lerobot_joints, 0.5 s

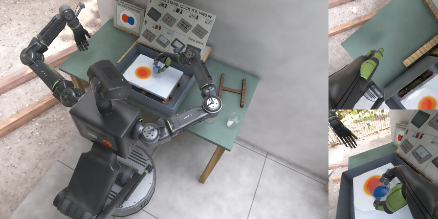R joints 104 41 -91 87 143 -61 5, 453 -38 970, -55 46 -70, 65 76 -2, 47, tips 15 13 124, 24 75 125, 7 75 125, -10 43 56, -22 42 51. L joints 127 77 -91 99 115 -107 119, 389 343 1011, 9 -78 -61, -14 -62 77, 28, tips 56 -103 74, 27 -143 97, 4 -150 106, -17 -145 98, -40 -123 85. Torso joints 235. Base. Camera -415 -460 2002, 51 21 -84, 46 -89 6
{"right_j1.pos": 103.6, "right_j2.pos": 41.0, "right_j3.pos": -91.1, "right_j4.pos": 87.1, "right_j5.pos": 143.0, "right_j6.pos": -61.4, "right_j7.pos": 5.1, "right_grip.pos": 49, "right_thumb_x.pos": 15.0, "right_thumb_y.pos": 13.4, "right_thumb_z.pos": 124.4, "right_index_x.pos": 24.3, "right_index_y.pos": 75.1, "right_index_z.pos": 125.3, "right_middle_x.pos": 6.7, "right_middle_y.pos": 75.1, "right_middle_z.pos": 125.0, "right_ring_x.pos": -10.3, "right_ring_y.pos": 43.4, "right_ring_z.pos": 55.5, "right_little_x.pos": -22.0, "right_little_y.pos": 41.8, "right_little_z.pos": 50.8, "left_j1.pos": 127.0, "left_j2.pos": 76.7, "left_j3.pos": -91.2, "left_j4.pos": 99.3, "left_j5.pos": 114.8, "left_j6.pos": -107.3, "left_j7.pos": 118.6, "left_grip.pos": 29, "left_thumb_x.pos": 55.6, "left_thumb_y.pos": -103.5, "left_thumb_z.pos": 74.5, "left_index_x.pos": 26.9, "left_index_y.pos": -143.3, "left_index_z.pos": 97.1, "left_middle_x.pos": 4.3, "left_middle_y.pos": -150.2, "left_middle_z.pos": 106.2, "left_ring_x.pos": -17.5, "left_ring_y.pos": -144.6, "left_ring_z.pos": 97.8, "left_little_x.pos": -39.6, "left_little_y.pos": -122.8, "left_little_z.pos": 84.9, "t1.pos": 235.0, "forward.pos": 0.0, "left.pos": 0.0, "turn_left.pos": 0.0}

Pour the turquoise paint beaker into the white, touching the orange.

{"right_j1.pos": 104.0, "right_j2.pos": 39.6, "right_j3.pos": -92.2, "right_j4.pos": 88.6, "right_j5.pos": 137.8, "right_j6.pos": -59.6, "right_j7.pos": 4.2, "right_grip.pos": 33, "right_thumb_x.pos": 18.0, "right_thumb_y.pos": 31.4, "right_thumb_z.pos": 121.4, "right_index_x.pos": 23.3, "right_index_y.pos": 66.1, "right_index_z.pos": 123.6, "right_middle_x.pos": 6.3, "right_middle_y.pos": 66.1, "right_middle_z.pos": 122.8, "right_ring_x.pos": -10.6, "right_ring_y.pos": 43.7, "right_ring_z.pos": 55.3, "right_little_x.pos": -21.6, "right_little_y.pos": 41.7, "right_little_z.pos": 50.8, "left_j1.pos": 127.0, "left_j2.pos": 76.8, "left_j3.pos": -91.2, "left_j4.pos": 99.3, "left_j5.pos": 114.8, "left_j6.pos": -107.3, "left_j7.pos": 118.6, "left_grip.pos": 30, "left_thumb_x.pos": 56.1, "left_thumb_y.pos": -103.6, "left_thumb_z.pos": 74.2, "left_index_x.pos": 26.3, "left_index_y.pos": -142.7, "left_index_z.pos": 97.5, "left_middle_x.pos": 4.3, "left_middle_y.pos": -153.2, "left_middle_z.pos": 102.1, "left_ring_x.pos": -17.6, "left_ring_y.pos": -144.2, "left_ring_z.pos": 98.0, "left_little_x.pos": -39.4, "left_little_y.pos": -122.8, "left_little_z.pos": 85.0, "t1.pos": 235.1, "forward.pos": 0.0, "left.pos": 0.0, "turn_left.pos": 0.0}
